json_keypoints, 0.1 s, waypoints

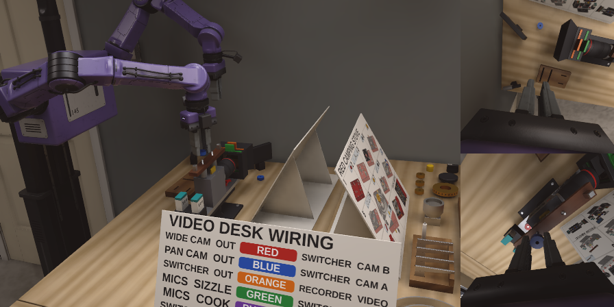R 592 -79 254, -1 -1 -100, 51 86 -1, 26. L 501 251 322, 0 0 -100, 1 -100 0, 15. Base. Camera 1199 -1226 755, -38 85 -37, 92 38 -8
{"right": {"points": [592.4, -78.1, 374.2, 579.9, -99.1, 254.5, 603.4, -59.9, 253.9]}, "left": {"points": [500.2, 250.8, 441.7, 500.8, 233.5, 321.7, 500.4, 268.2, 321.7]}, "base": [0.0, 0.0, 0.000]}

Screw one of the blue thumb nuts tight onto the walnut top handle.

{"right": {"points": [592.9, -79.3, 365.2, 583.6, -95.9, 245.4, 602.1, -64.8, 245.1]}, "left": {"points": [500.2, 249.2, 442.7, 500.2, 231.9, 322.7, 500.1, 266.6, 322.7]}, "base": [-0.2, 0.0, 0.000]}
